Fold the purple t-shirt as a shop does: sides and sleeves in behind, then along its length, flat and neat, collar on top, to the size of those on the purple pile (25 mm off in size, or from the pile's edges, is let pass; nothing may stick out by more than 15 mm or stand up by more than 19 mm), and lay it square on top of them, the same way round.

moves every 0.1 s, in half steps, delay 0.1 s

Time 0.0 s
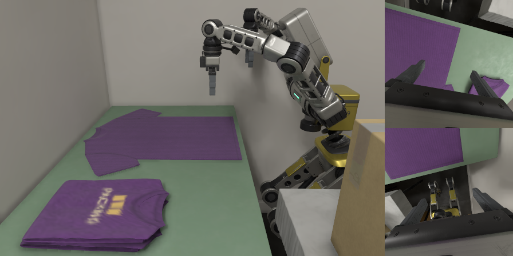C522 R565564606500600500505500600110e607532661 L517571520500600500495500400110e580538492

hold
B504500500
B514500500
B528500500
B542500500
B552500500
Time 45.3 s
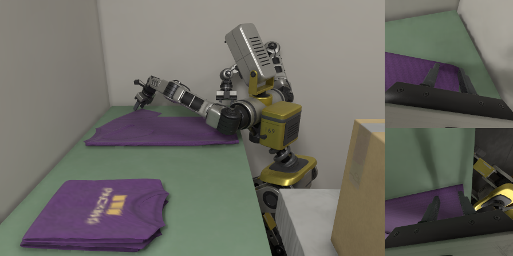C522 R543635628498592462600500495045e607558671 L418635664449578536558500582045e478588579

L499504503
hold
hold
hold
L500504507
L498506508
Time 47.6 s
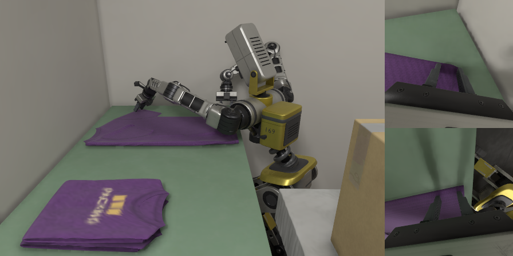C522 R543637628497592462600501494039e607559672 L418637664448577538558499581039e477589579

R493508504 L497516499
R493508504497500499495 L496516500498500497494
R491506505 L495516499
R491508505499500498494 L495516499499500498495
R493508504 L495518499
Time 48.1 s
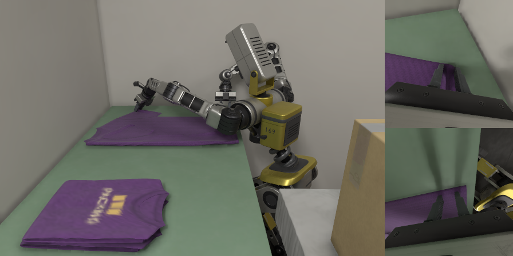C522 R541637628497592462600501494022e606559672 L417637663448577538558500581022e477589578

R492508502499498498493 L495518499496500498494
R492508502 L493518497
R491508505497500499495 L495520499498500497494
R491508505 L493520497
R491508505499500498497 L495520499497500499497
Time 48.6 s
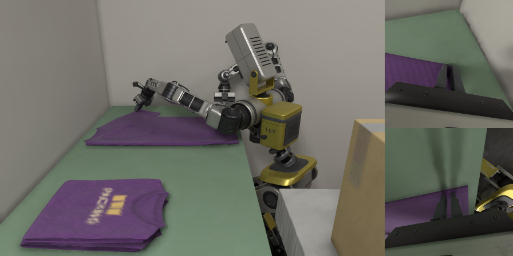C522 R540637628497592462600501494010e603559672 L416637661449577538558499581011e476589577

R491510505 L493520500
R490508504499500498495 L495522499
R492510502 L493522497
R492510502 L493520497
L495520499496498498495
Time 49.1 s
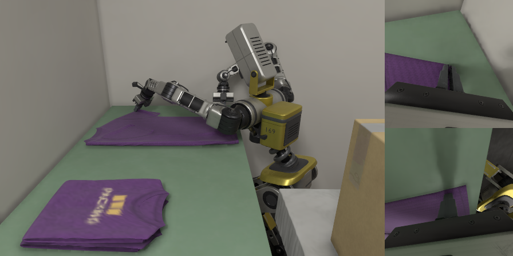C522 R538638628497592462600501494000e602559672 L416637661448576538559500581006e475588576

hold
R498508504
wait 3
R498500501512500497500
R499494498527500498540
R504488495534500498540e489454451
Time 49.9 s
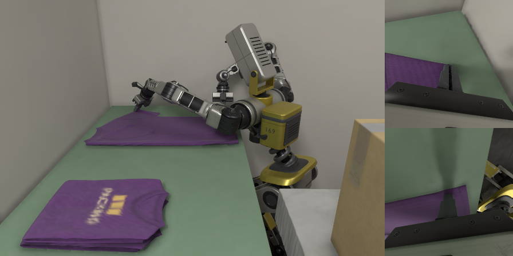C522 R538637628498594465600500494000e601558670 L415637661448577537558500582004e475588576

R511484498536500497533e496462458
R516486511536500497500e500472469
R520492518531500497500e503480477
R513498513520500497500e503490486
Re500498496
